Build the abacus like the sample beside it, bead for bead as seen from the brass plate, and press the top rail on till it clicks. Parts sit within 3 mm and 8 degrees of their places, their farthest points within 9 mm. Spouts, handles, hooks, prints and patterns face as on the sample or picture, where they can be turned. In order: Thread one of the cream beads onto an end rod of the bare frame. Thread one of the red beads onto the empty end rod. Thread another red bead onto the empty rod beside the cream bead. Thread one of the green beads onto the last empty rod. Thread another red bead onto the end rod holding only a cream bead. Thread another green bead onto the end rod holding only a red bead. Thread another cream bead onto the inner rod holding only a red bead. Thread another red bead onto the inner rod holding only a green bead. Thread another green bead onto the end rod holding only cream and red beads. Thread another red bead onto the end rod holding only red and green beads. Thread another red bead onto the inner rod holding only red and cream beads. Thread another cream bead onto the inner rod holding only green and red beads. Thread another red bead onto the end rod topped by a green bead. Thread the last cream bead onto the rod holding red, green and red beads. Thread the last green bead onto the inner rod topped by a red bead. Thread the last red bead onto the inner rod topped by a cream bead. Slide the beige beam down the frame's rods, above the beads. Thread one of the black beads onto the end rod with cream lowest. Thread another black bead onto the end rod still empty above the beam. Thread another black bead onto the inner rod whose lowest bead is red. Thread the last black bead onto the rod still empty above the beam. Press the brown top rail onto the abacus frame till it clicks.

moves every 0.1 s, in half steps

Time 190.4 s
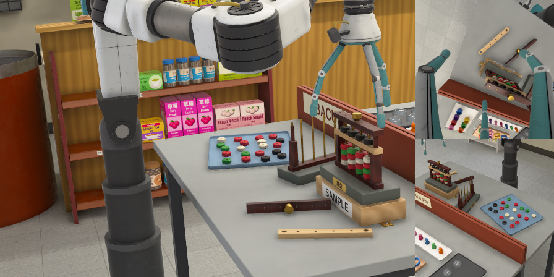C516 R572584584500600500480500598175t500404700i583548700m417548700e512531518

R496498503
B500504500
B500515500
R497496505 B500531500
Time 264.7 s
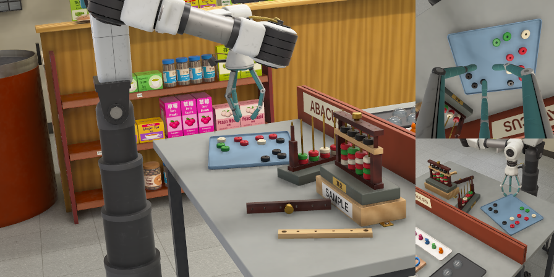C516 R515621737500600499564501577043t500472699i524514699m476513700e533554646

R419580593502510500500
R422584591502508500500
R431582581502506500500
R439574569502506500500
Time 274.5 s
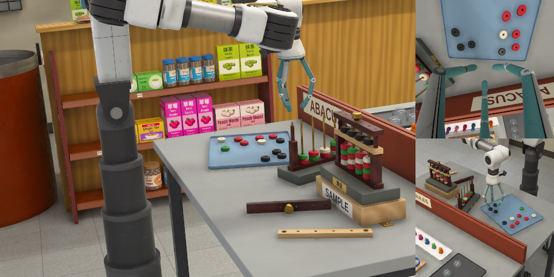C516 R555616742499600500548501588043t500472699i524514699m476513699e535546655

R449586606500480498500e463532602
R453588602502482498500e459532601
R457586591502486500500
R463580577502488500500
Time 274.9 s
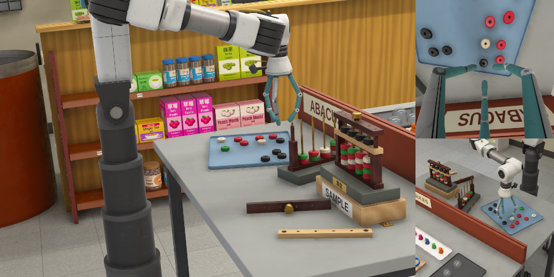C516 R548631760500600499537501593043t500472699i524514699m476513699e528552672

R473562555
R480544538
R489524520
hold
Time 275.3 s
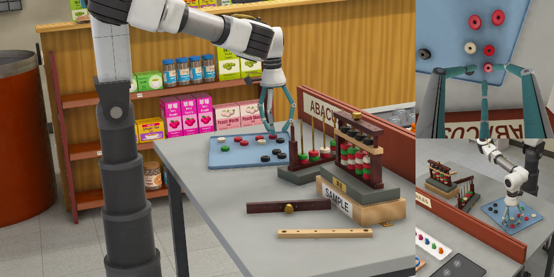C516 R543642770500600500533501594043t500472699i524514699m476513699e523556681

hold
hold
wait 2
R498498498
R500498498
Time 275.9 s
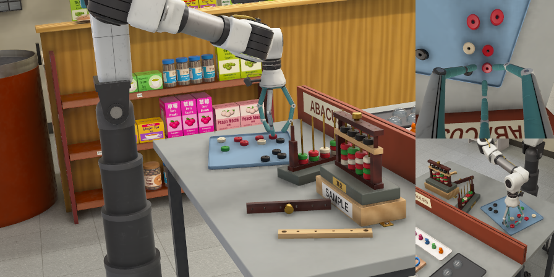C516 R543642770500600500533500594043t500472699i524514699m476513699e522556681

hold
hold
hold
R492488503
R489480506
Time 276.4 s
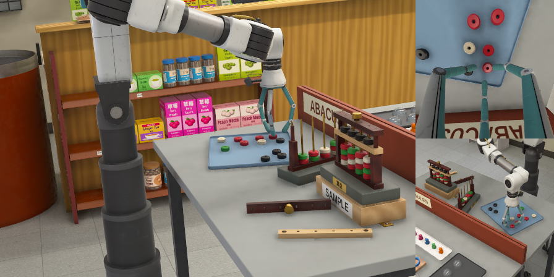C516 R543642770500600500533500594043t500472699i524514699m476513699e522556681

R485488509
R485506507
R489514506
R492510503
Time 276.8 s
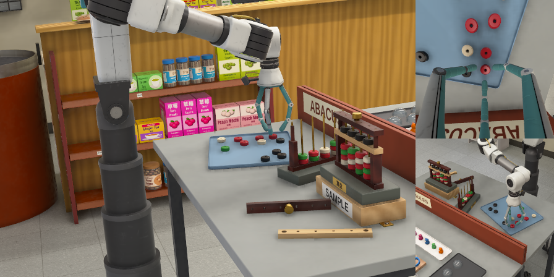C516 R541642771500600500533500594043t500472699i524514699m476513699e522556682

hold
hold
hold
R498514500t500505500i496498500m504498500
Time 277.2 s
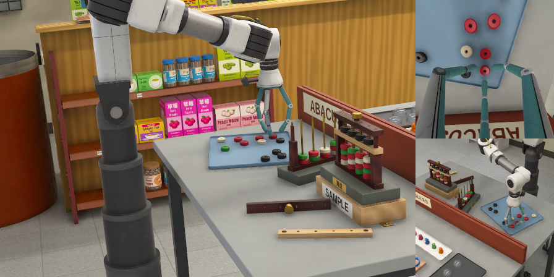C516 R541642771500600500533500594042t500472699i524514699m476513699e522556682

R498528500
R498530500t500505500i496498500m504498500
Rt500505500i496498500m504498500
Rt500505500i496498500m504498500
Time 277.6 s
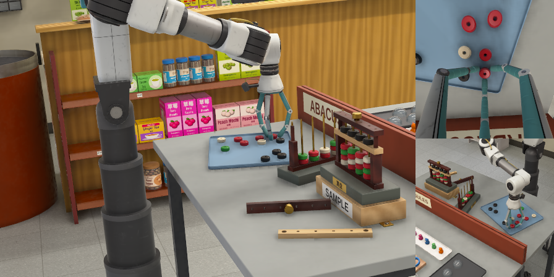C516 R541647771500600500534500594029t500480699i518511699m482510699e520558683

Rt500505500i496498500m504498500
R498494500t500505500i496498500m504498500
R500488500t500501500i500499500m501500500
R501468492t500505498i493496497m507496497
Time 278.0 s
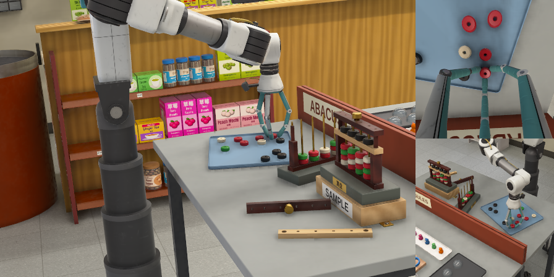C516 R541646771500600500533500594025t500483700i517510700m484510700e520558682

R501446482t500510496i486492495m513492495e526474475
R503422459500498500500t500514495i482490493m517490493
R507410436t500512496
R509406413
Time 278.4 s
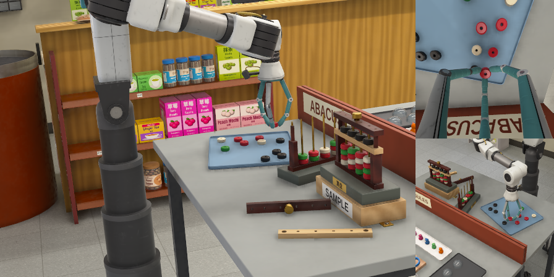C516 R542636766500600500533500594022t500485699i516509699m485509699e526554675

R511410399498498500500
R512416390
R513424386498498500500e537464386
R514430382
